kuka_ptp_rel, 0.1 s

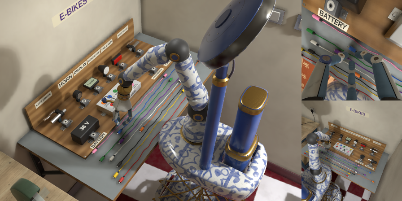R joints -20 14 -5 126 26 38 86, 406 160 69, 2 27 -96, -3 -96 -27, 20, tips 0 -18 147, 16 9 147, -16 9 147. Torso joints 505. Base. Camera -337 1016 1387, 38 -58 -72, -84 -54 -1

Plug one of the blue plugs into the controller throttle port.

PTP_REL {A1 0.10, A2 0.96, A3 0.33, A4 0.21, A5 0.72, A6 -1.12, A7 -0.67}
GRIP(20.4)
